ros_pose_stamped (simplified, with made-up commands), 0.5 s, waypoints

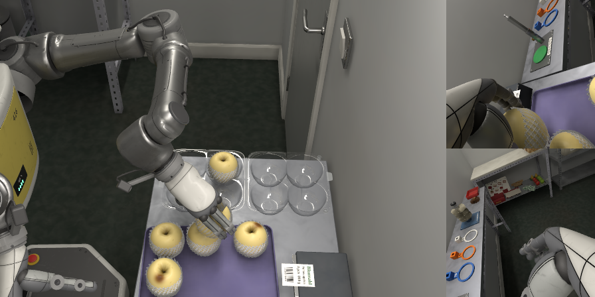R 356 -473 272, 76 -13 -64, -45 -82 -36, 104, tips 9 -10 133, 25 112 135, 7 113 135, -11 113 131. L 572 -185 144, 34 22 -91, -66 75 -6, 72, tips 11 -6 134, 26 -93 136, 7 -95 136, -12 -47 60. Base. Camera 580 -837 1023, 2 70 -71, 100 -2 0
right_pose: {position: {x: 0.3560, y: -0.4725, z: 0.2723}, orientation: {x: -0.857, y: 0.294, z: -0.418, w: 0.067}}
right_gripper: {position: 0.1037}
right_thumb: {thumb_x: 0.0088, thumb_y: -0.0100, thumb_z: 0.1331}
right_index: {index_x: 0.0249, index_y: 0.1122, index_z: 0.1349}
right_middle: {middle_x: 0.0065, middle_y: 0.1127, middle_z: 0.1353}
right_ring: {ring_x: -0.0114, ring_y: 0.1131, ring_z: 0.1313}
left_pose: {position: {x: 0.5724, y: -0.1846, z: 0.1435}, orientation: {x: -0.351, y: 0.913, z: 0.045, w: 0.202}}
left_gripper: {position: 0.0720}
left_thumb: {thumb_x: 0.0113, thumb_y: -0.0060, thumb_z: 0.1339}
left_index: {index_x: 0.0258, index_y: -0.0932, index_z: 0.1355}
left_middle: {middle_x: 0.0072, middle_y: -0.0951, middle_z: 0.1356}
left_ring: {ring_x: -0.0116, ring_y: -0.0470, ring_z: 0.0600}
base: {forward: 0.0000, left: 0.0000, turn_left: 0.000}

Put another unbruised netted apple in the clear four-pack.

right_pose: {position: {x: 0.3556, y: -0.4727, z: 0.2722}, orientation: {x: -0.857, y: 0.294, z: -0.418, w: 0.065}}
left_pose: {position: {x: 0.5905, y: -0.0613, z: 0.1381}, orientation: {x: -0.350, y: 0.914, z: 0.048, w: 0.198}}
left_gripper: {position: 0.0572}
left_thumb: {thumb_x: 0.0122, thumb_y: -0.0276, thumb_z: 0.1327}
left_index: {index_x: 0.0247, index_y: -0.0841, index_z: 0.1353}
left_middle: {middle_x: 0.0070, middle_y: -0.0840, middle_z: 0.1344}
base: {forward: 0.0001, left: 0.0001, turn_left: 0.000}
